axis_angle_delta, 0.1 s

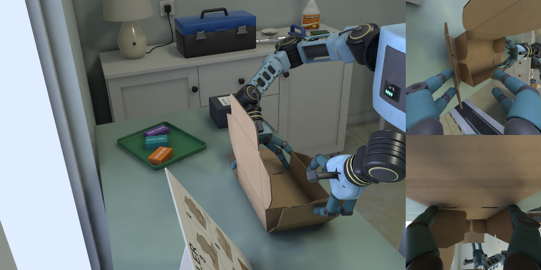R 433 -121 26, 3 77 -64, -100 4 0, 112, tips 18 -68 129, 19 67 130, -19 85 119, -19 -96 112. L 428 158 132, 8 -68 -73, -16 -73 66, 69, tips 19 43 129, 19 -43 129, -19 -40 129, -19 43 129. Base. Camera 840 806 661, -22 -86 -46, -96 27 -6

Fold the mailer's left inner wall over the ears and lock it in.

right position: 0.0 0.1 -0.4; rotation: -0.19 -0.40 -0.90 0.2; thumb: 0.1 0.0 0.0; index: 0.0 -0.2 0.1; middle: 0.0 0.0 -0.1; ring: 0.0 0.4 0.4
left position: 0.8 6.0 -0.9; rotation: -0.97 0.16 -0.16 9.3; gripper: 6.9; index: 0.0 0.0 -0.1; middle: 0.0 -0.3 0.0; ring: 0.0 0.0 0.0
base: 0.0 0.0 0.0
